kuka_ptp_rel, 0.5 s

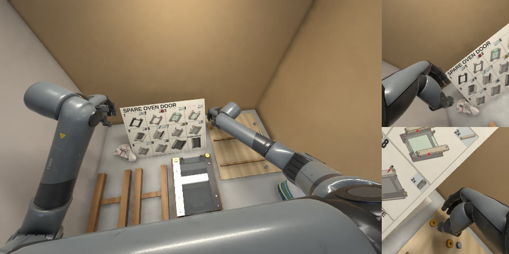R joints 23 34 -41 77 27 -42 25, 628 -215 57, 0 -1 -100, 97 25 0, 30, tips 17 24 124, 26 70 125, 6 70 124, -13 40 67. L joints 8 31 -10 135 20 -97 29, 499 241 334, 0 0 -100, -100 1 0, 35, tips 17 -21 123, 26 -72 125, 6 -73 125, -13 -40 66. Torso joints 846. Base. Camera 121 -10 760, 57 -8 -82, -14 -99 0

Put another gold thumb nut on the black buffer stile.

R: PTP_REL {A1 0.52, A2 -3.50, A3 -1.36, A4 -8.09, A5 -0.89, A6 5.63, A7 -1.18}
R: GRIP(30.0)
L: GRIP(34.7)
